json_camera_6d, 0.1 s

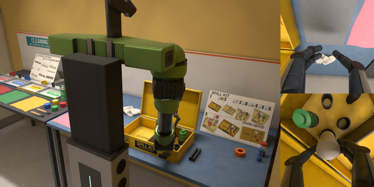R 198 213 1618, 1 93 37, -94 14 -32, 47, tips 0 -32 145, 12 32 146, -12 33 147. L -229 35 1770, 11 86 51, -84 -20 50, 26, tips 0 22 146, 12 -21 147, -12 -21 147. Base. Camera 1736, -1 -93 -38
{"right": {"position": [0.198, 0.213, 1.618], "rotation": [0.346, 0.346, -0.872, -0.938, 0.137, -0.318], "gripper": 0.047, "thumb": [0.000, -0.032, 0.145], "index": [0.012, 0.032, 0.146], "middle": [-0.012, 0.033, 0.147]}, "left": {"position": [-0.229, 0.035, 1.770], "rotation": [-0.530, 0.480, -0.699, -0.841, -0.196, 0.504], "gripper": 0.026, "thumb": [0.000, 0.022, 0.146], "index": [0.012, -0.021, 0.147], "middle": [-0.012, -0.021, 0.147]}, "base": [0.000, 0.000, 0.000]}

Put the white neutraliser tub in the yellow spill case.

{"right": {"position": [0.198, 0.215, 1.619], "rotation": [0.347, 0.347, -0.872, -0.938, 0.138, -0.318], "gripper": 0.032, "thumb": [0.000, -0.011, 0.139], "index": [0.012, 0.014, 0.142], "middle": [-0.012, 0.014, 0.143]}, "left": {"position": [-0.229, 0.035, 1.770], "rotation": [-0.531, 0.480, -0.699, -0.841, -0.197, 0.504], "gripper": 0.027, "thumb": [0.000, 0.022, 0.146], "index": [0.012, -0.021, 0.147], "middle": [-0.012, -0.021, 0.147]}, "base": [0.000, 0.000, 0.000]}
